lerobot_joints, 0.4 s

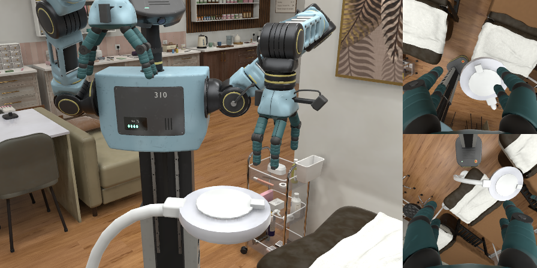R joints 154 -7 -128 49 -17 108 135, 412 15 1496, 0 0 -100, 0 100 0, 112, tips 19 -66 131, 19 66 131, -19 66 131, -19 -66 131. L joints -4 133 16 108 -46 86 -4, 397 328 1327, -1 0 -100, 89 -46 -1, 93, tips 19 55 131, 19 -54 131, -19 -54 131, -19 54 131. Torso joints 874. Camera 1124 244 1616, -94 -9 -33, -9 100 -2
{"right_j1.pos": 153.8, "right_j2.pos": -7.4, "right_j3.pos": -128.2, "right_j4.pos": 48.5, "right_j5.pos": -16.9, "right_j6.pos": 108.4, "right_j7.pos": 134.9, "right_grip.pos": 100, "right_thumb_x.pos": 18.6, "right_thumb_y.pos": -65.8, "right_thumb_z.pos": 131.2, "right_index_x.pos": 18.6, "right_index_y.pos": 65.7, "right_index_z.pos": 131.2, "right_middle_x.pos": -18.6, "right_middle_y.pos": 65.7, "right_middle_z.pos": 131.2, "right_ring_x.pos": -18.6, "right_ring_y.pos": -65.7, "right_ring_z.pos": 131.2, "left_j1.pos": -3.7, "left_j2.pos": 133.3, "left_j3.pos": 16.0, "left_j4.pos": 108.0, "left_j5.pos": -45.9, "left_j6.pos": 86.0, "left_j7.pos": -3.5, "left_grip.pos": 83, "left_thumb_x.pos": 18.6, "left_thumb_y.pos": 54.7, "left_thumb_z.pos": 131.3, "left_index_x.pos": 18.6, "left_index_y.pos": -54.5, "left_index_z.pos": 131.0, "left_middle_x.pos": -18.6, "left_middle_y.pos": -54.5, "left_middle_z.pos": 131.0, "left_ring_x.pos": -18.6, "left_ring_y.pos": 54.5, "left_ring_z.pos": 131.4, "t1.pos": 874.1}

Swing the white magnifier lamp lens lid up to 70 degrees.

{"right_j1.pos": 153.8, "right_j2.pos": -7.4, "right_j3.pos": -128.2, "right_j4.pos": 48.4, "right_j5.pos": -16.9, "right_j6.pos": 108.5, "right_j7.pos": 134.9, "right_grip.pos": 100, "right_thumb_x.pos": 18.6, "right_thumb_y.pos": -65.8, "right_thumb_z.pos": 131.2, "right_index_x.pos": 18.6, "right_index_y.pos": 65.7, "right_index_z.pos": 131.2, "right_middle_x.pos": -18.6, "right_middle_y.pos": 65.7, "right_middle_z.pos": 131.2, "right_ring_x.pos": -18.6, "right_ring_y.pos": -65.7, "right_ring_z.pos": 131.2, "left_j1.pos": -11.2, "left_j2.pos": 134.1, "left_j3.pos": 15.6, "left_j4.pos": 110.8, "left_j5.pos": -48.5, "left_j6.pos": 76.4, "left_j7.pos": 16.8, "left_grip.pos": 84, "left_thumb_x.pos": 18.6, "left_thumb_y.pos": 54.8, "left_thumb_z.pos": 131.8, "left_index_x.pos": 18.6, "left_index_y.pos": -54.8, "left_index_z.pos": 131.5, "left_middle_x.pos": -18.6, "left_middle_y.pos": -54.8, "left_middle_z.pos": 131.5, "left_ring_x.pos": -18.6, "left_ring_y.pos": 54.8, "left_ring_z.pos": 131.5, "t1.pos": 873.5}
